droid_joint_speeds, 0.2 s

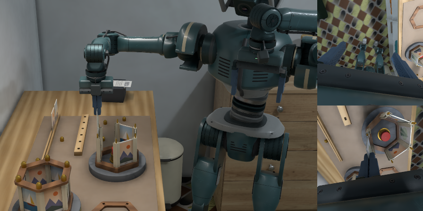R joints 57 83 -47 108 -91 101 -2, 381 -435 233, 0 0 -100, -42 91 0, 1. L joints 132 21 -112 73 -51 97 -133, 486 113 439, 0 0 -100, 0 -100 0, 110. Torso joints 476. Base. Camera 1663 298 934, -84 -33 -42, -38 93 2

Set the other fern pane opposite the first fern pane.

[-0.04, 0.01, -0.02, 0.01, -0.01, -0.06, 0.00, 1.00, 0.00, 0.00, 0.00, 0.00, 0.00, 0.00, 0.00, 0.00, 0.000, 0.000, 0.000, 0.00]
